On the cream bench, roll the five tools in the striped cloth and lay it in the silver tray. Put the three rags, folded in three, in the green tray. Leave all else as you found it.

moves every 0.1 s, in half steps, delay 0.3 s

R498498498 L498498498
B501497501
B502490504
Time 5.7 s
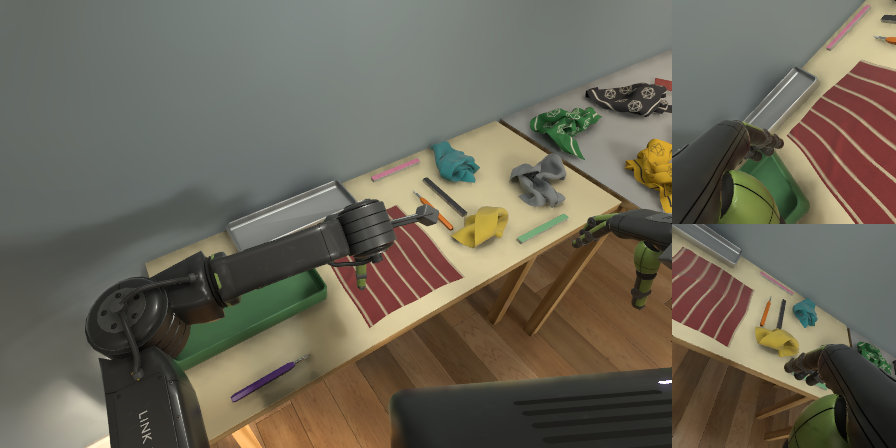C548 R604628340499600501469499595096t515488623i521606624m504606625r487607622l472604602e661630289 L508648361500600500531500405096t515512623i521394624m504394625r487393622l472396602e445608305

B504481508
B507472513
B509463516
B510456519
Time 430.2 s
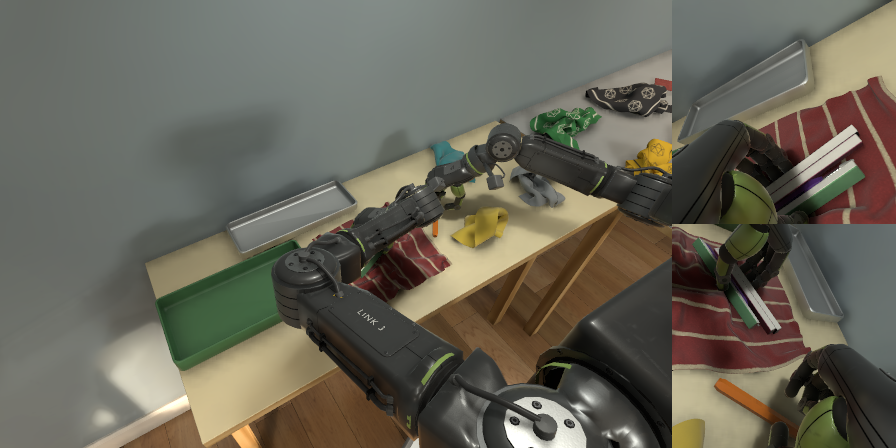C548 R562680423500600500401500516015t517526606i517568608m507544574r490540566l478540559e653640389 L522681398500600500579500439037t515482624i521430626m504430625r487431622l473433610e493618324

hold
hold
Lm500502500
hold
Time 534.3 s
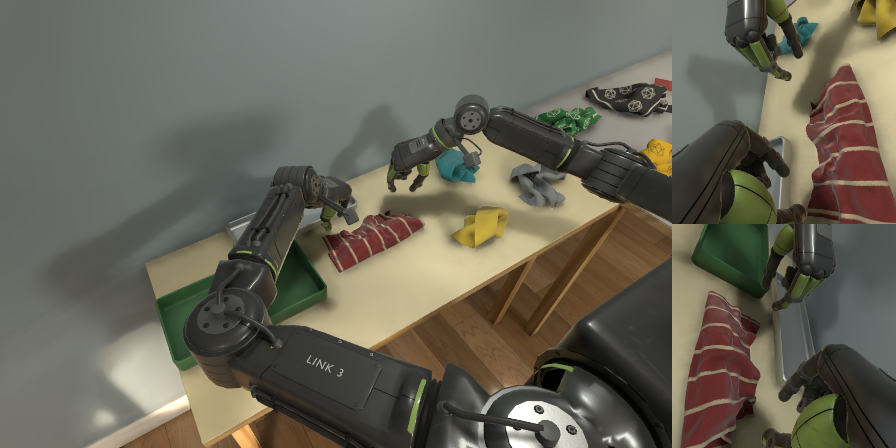C548 R539662423493599511401494490017t515524624i515569625m507543574r490540566l479539559e634630396 L499662400493599512444506417017t515476625i515431626m506456574r490460566l478461560e474609302

hold
R500498500
hold
R500498500502500501500
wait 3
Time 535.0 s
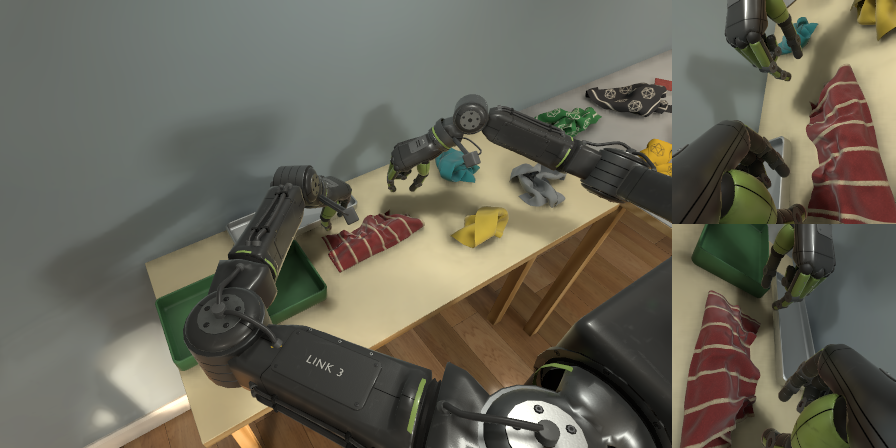C548 R539662424493599511401494490017t515524624i515569625m507543574r490540566l479539559e634630396 L499662400493599512444506417017t515476625i515431626m506456574r490460566l478461560e474609302

Lt500504501i500495501m500500504r500500501
Lt500515502i500483502m499499519r500502511l501501504
Lt500527500i501473500m497478541r498488540l501499526
Lt500530498i505472498m496445545r497458553l497476546
Lt500523497m498447529r496433540l492441539
Li504490498m501464509r499452517l492438516
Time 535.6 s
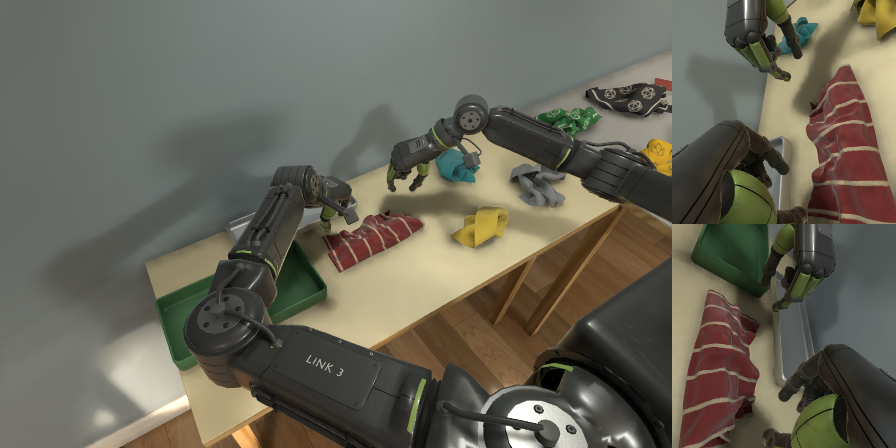C548 R539662424493599512401494490017t515524624i515569625m507543574r490540566l479539559e634630396 L499662400493599512444506417021t515478625i515427626m506457577r490460567l478461560e474609302

Lm501482500r500472500l497463498
Lr501490498l500485494
hold
Lt500494502i500503501m500503500r500501499l500502501
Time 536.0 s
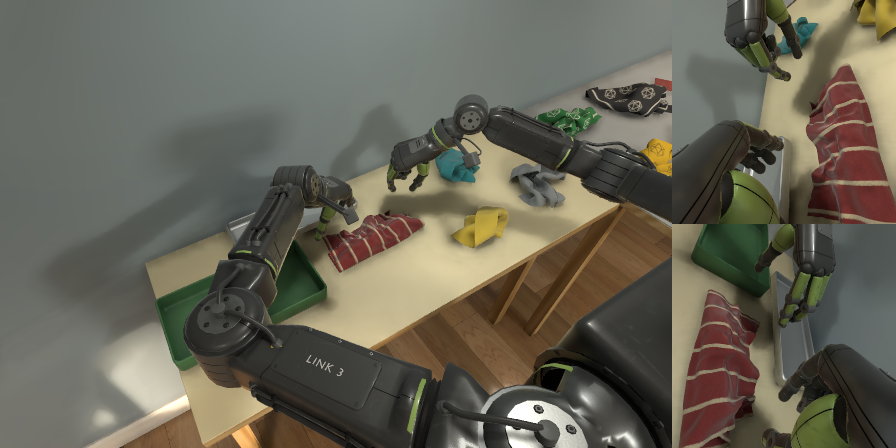C548 R539662424493599512401494490017t515524624i515569625m507543574r490540566l479539559e634630396 L499662400493599512444506417096t515511623i520396625m503403626r487403624l472411609e474609302

R507496498 L503498497500498500500t500491502i500505501m500505500r500504500l500504502
R513496500 L507498498500494500500r500505500
R519494500500502500500 L511498499501488498500t500495500m500504500r500505500
R525492500 L516498501501484498500m500504500r500504500
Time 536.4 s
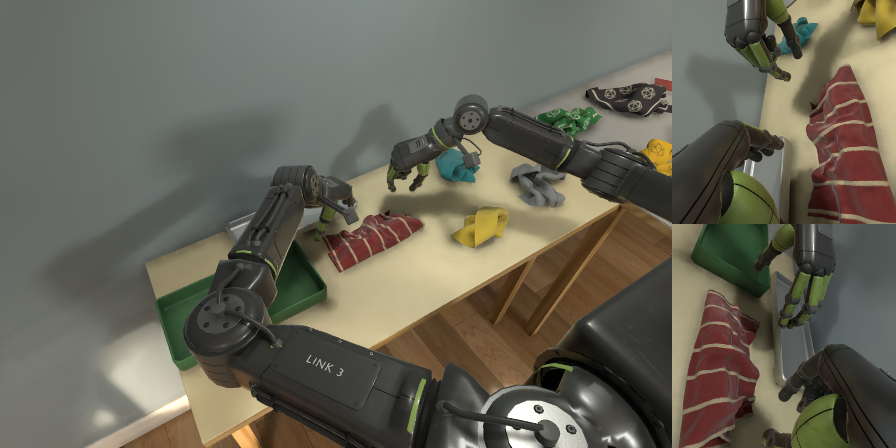C548 R539662424493599512401494490017t515524624i515569625m507543574r490540566l479539559e634630396 L499662400493599512444506417096t515511623i521396625m504394626r488394622l472399604e474609302

R531492501500502500500 L518498502499480497500m500504500r500504500
R537492503500504500500 L522498503499478496500t500499500i501493498m500500499r500502500
R539490502500504500500 L524498503501476496500t500494501i501496499m500501500
R540488500500504500500 L524498503501476498500t500501500i500497498m500501500
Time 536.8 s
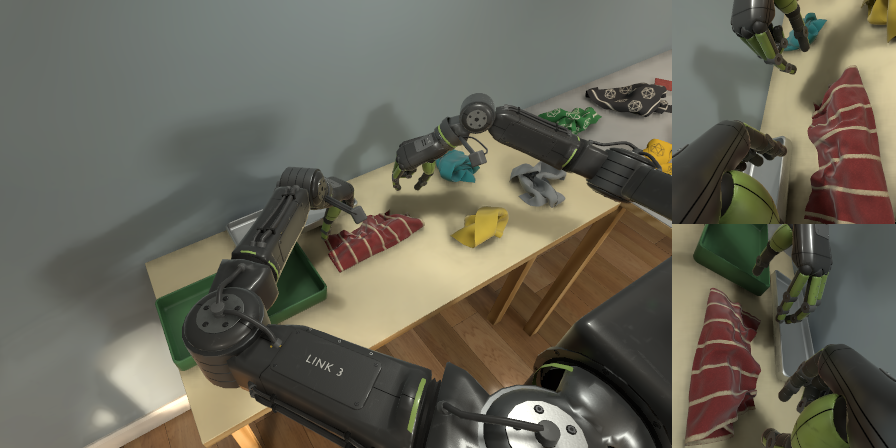C548 R542661424493599512401494490017t515524624i515569625m507543574r490540566l479539559e638630396 L501662400493599511451507413085t515502625i520405627m504401626r488401622l473404607e473608302

R540490500500504500500 L522498503499474497500t500502500i500498499e506492514
R538492499500504500500 L522500503499474496500m500501500
R539490497497504501500 L520500502499476497500i500496498
R537488497497504501500 L521500500499476497500
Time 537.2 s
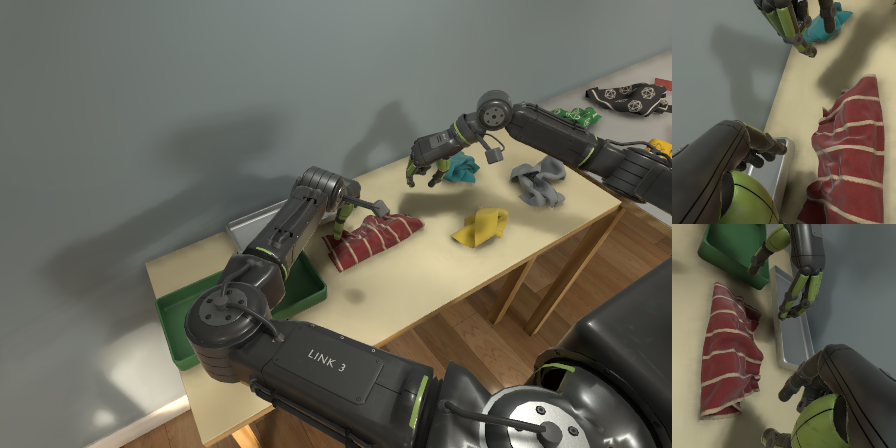C548 R550660425493599512400494493017t515524624i515569625m507543574r490540566l479539559e646630396 L505662401494599510465508407082t515500625i521403627m504402625r488403622l473404607e474607303

R537490497500504500500 L520500502499474497500
R537492495500506500500 L518502502499474497500t500497500i500493498m500501500
R537490495500506500500 L518502502499476497500t500492501i500496499m500502500
R537490495500504500500 L519502500499476497500t500489501i500499500m500504500
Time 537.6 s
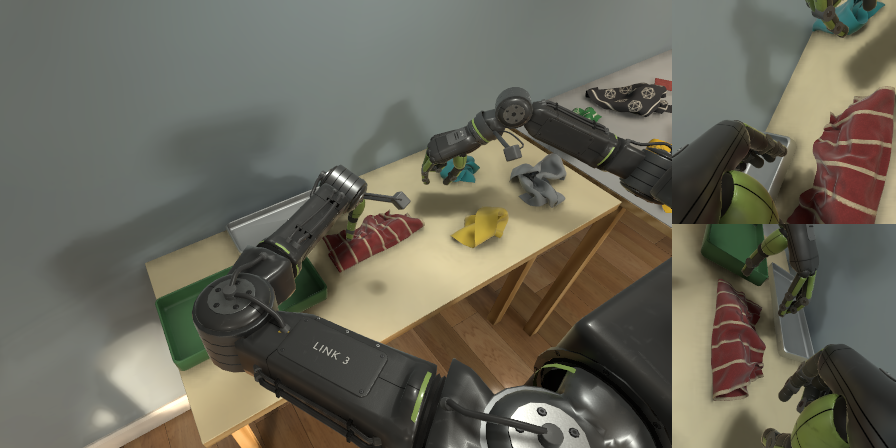C548 R559658425493599512400493497017t515524624i515569625m507543574r490540566l479539559e654630395 L510663402495600508486507401084t515503625i520405627m504403625r488403622l473404607e475607306

R535490494500504500500 L516502501499474497500t500503500i501495499m500499500
R533490494498506499500 L516502501499474497500i501498499m500498500
R532490493498506499500 L516502501499472497500t500507499i500498499
R530490491498506499500 L516504501499468497500t500503499
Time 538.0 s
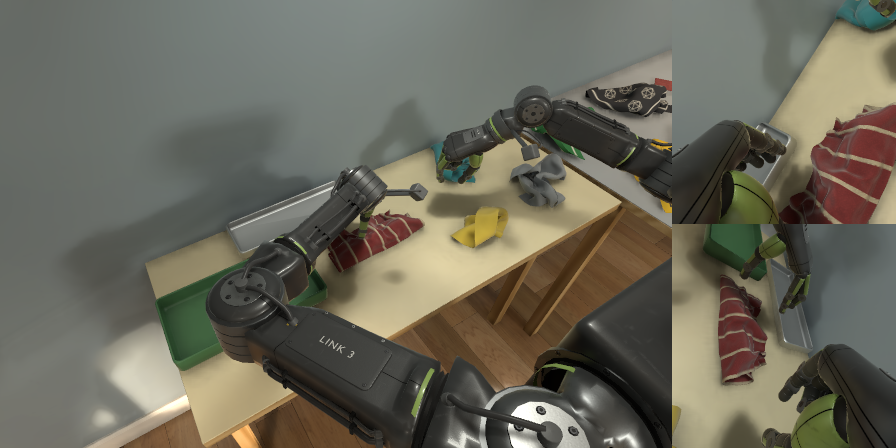C548 R567656424493599512400493500017t515524624i515569625m507543574r490540566l479539559e662629393 L515664403496600506505506400077t515496625i520403627m504405625r488403622l473404607e478609310

R530488491496506499500 L516506503497468497500e524504531
R530488493496506499500 L516508503497468497500e526502531
R530490491496508499500 L515508500497472497500t500499500i501492498m500501500
R531492489496508499500 L513512500497474497500t500494501i500495499m500502500
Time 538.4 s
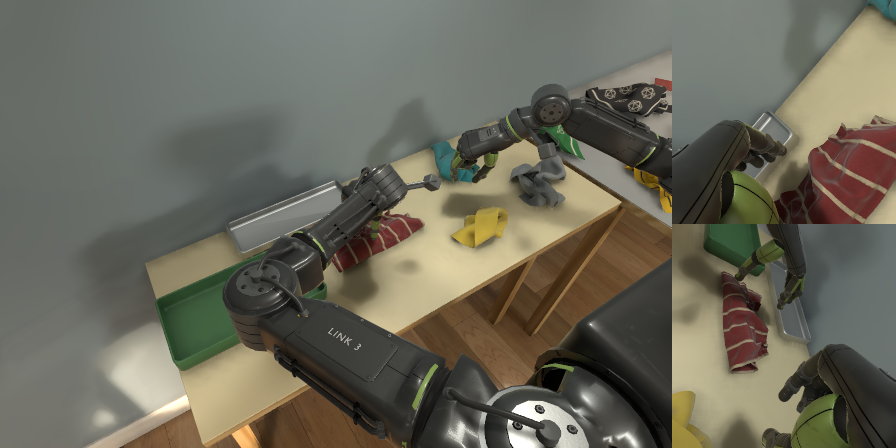C548 R574655424493599511400493504017t515524624i515569625m507543574r490540566l479539559e669627391 L518665403497600504524505403083t515502625i521404627m504404625r488403622l473404607e482611314

R534492486497508497500 L511514499498478499500t500489501i500498500m500503500
R538492485499508497500 L511516499498486499500t500488501i500503501m500503500
R539496483498508499500 L507520498498492499500t500505499i500498499m500498500
R537496482498508499500 L503524497i500498499
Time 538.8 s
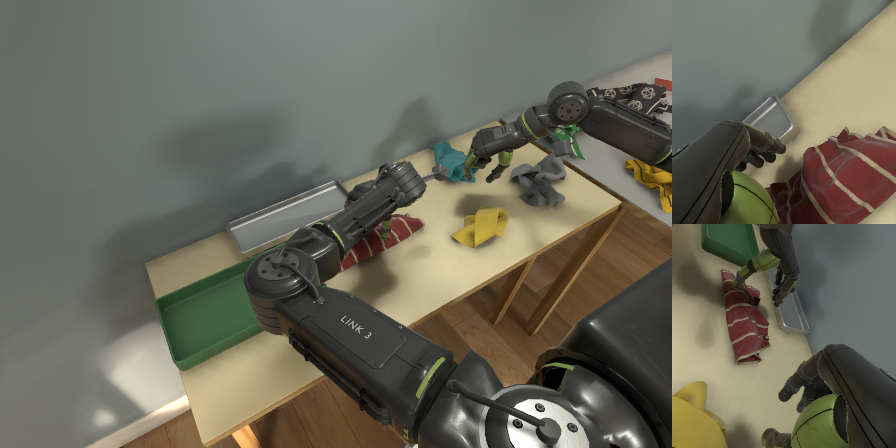C548 R581653422494599509401494510017t515524624i515569625m507543574r490540566l479539559e675625389 L521667404499600501546501411085t515502624i521401626m504404625r488403622l473404607e487613320

R533498483500506500500 L501526496i500498499
R525498487500504500500 L501524498
R515498492 L501516498
R506498495
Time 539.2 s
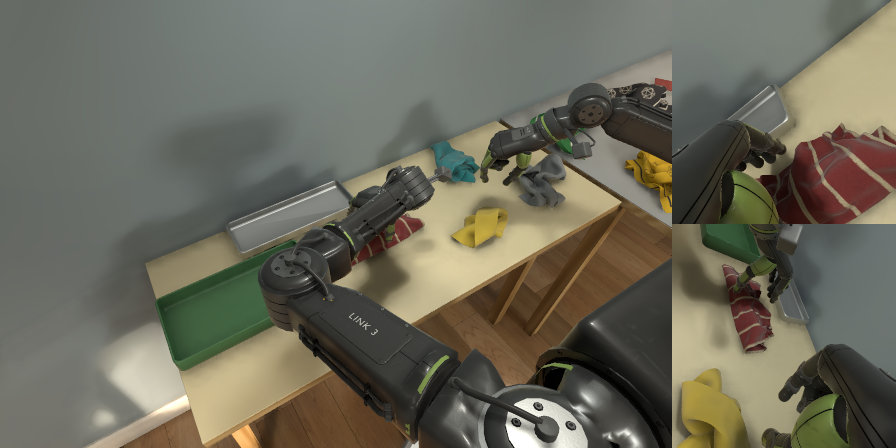C548 R590652419496600507402495517017t515524624i515569625m507543574r490540566l479539559e684621385 L523672404500600500555500416080t515499625i521403627m504404625r488403622l473404607e490616322

Lt500499500i500492498m500501500
Lt500493501i500494499m500502500r500502500l499500500
Lt500488501i500498500m500503500
Lt500502500i500499500m500499500r500499500l500498499
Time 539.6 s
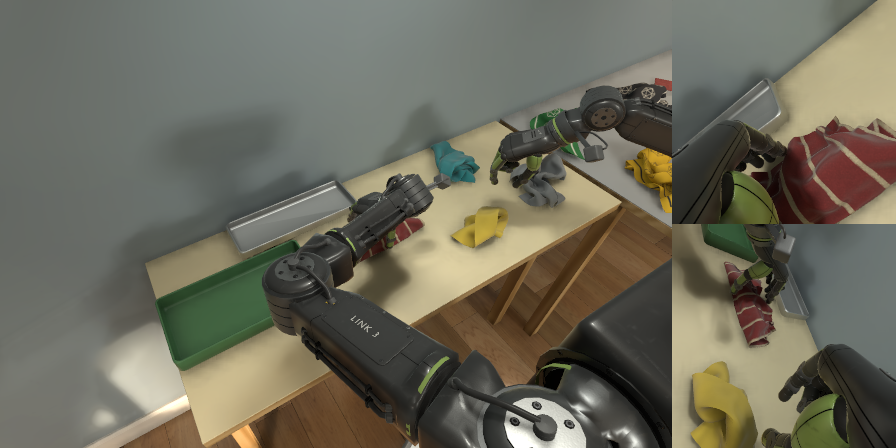C548 R594652417496600507402495519017t515524624i515569625m507543574r490540566l479539559e688619382 L524676404500600500554500416083t515502624i520405627m504403625r488403622l473404607e490618322

Li500504499r500499500l500497499
R497498497 L497498497m500498500
hold
hold
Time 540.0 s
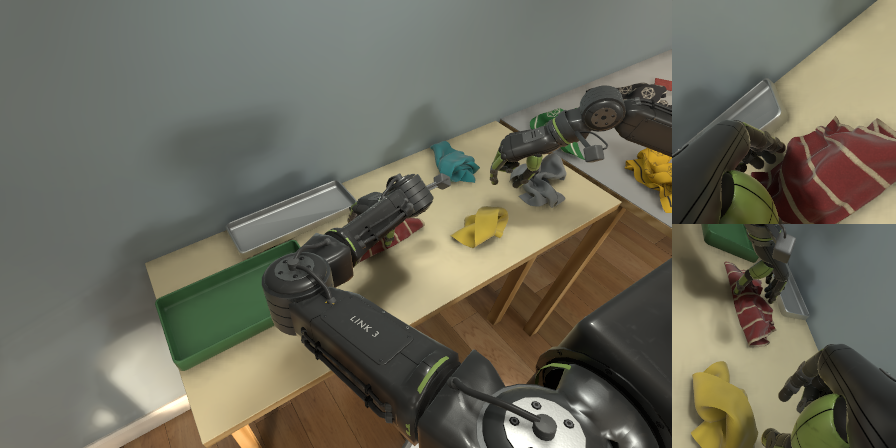C548 R594652417496600507402495519017t515524624i515569625m507543574r490540566l479539559e688619382 L524676404500600500554500416077t515494625i521400626m504406625r488405622l472406607e490618322

hold
hold
L499502497
L499506497
L501508498
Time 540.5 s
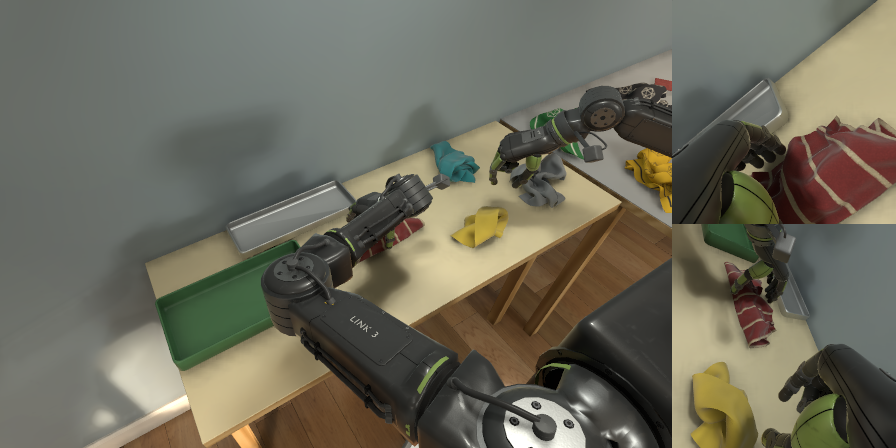C548 R594652417496600507402495519017t515524624i515569625m507543574r490540566l479539559e688619382 L523676404500600500554500416084t515502624i521403625m504404625r488403622l472403606e490618322

L501510498
L501510498
L499510496
L499508496
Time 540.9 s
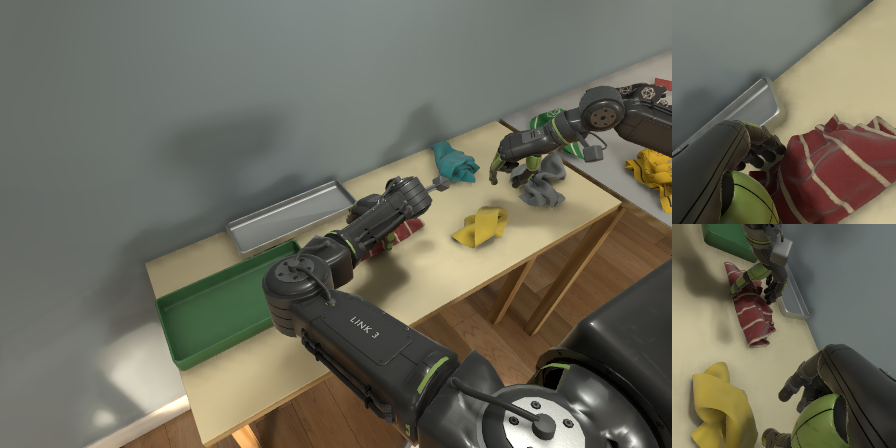C548 R594652417496600507402495519017t515524624i515569625m507543574r490540566l479539559e688619382 L523677404500600500554500416084t515502624i521403625m504404625r488403622l472403606e490619322

L499508497
L501508498e501498503
L501506498
hold
